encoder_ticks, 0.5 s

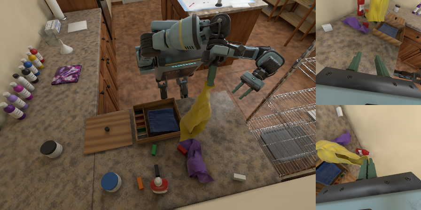R joints 169 0 -96 60 81 -101 -25, 583 -43 1340, 73 -35 -58, 59 -9 80, 2. L joints 110 69 -57 114 119 -61 -25, 493 213 1093, 29 -77 -56, -93 -36 0, 40. Torso joints 363. Base. Camera 932 -287 1763, -57 7 -82, 19 98 -5
3975,2044,953,2726,2970,899,1768,2,3305,2837,1398,3350,3405,1351,1765,40,363,0,0,2048

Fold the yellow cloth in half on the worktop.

3975,2044,953,2725,2969,899,1767,0,3362,2820,1348,3526,3123,1475,2175,40,363,0,0,2048
